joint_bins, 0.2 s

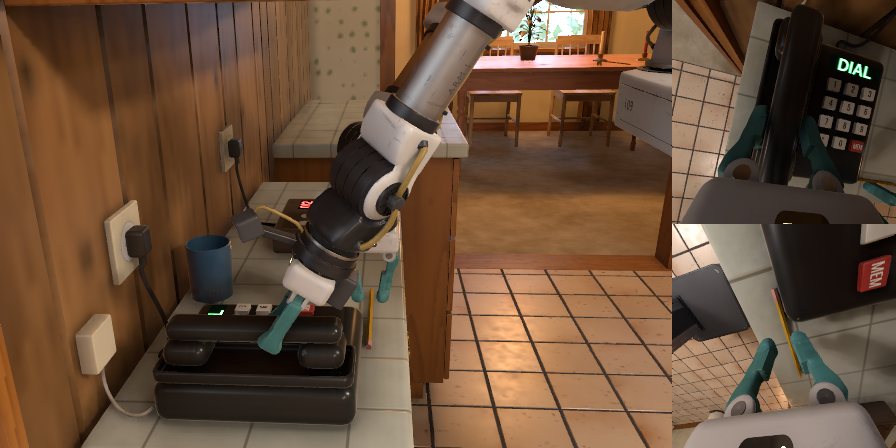R joints -14 76 19 64 -27 44 -51, 519 35 831, 0 0 -100, 100 -1 0, 17. L joints 7 64 4 85 39 0 -45, 614 211 871, 52 -1 -85, -1 -100 0, 33. Torso joints 749. Camera 498 788 1198, 8 -94 -34, -100 -8 -2

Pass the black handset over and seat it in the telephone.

128 128 128 128 128 128 128 58 129 131 130 127 127 126 127 0 128
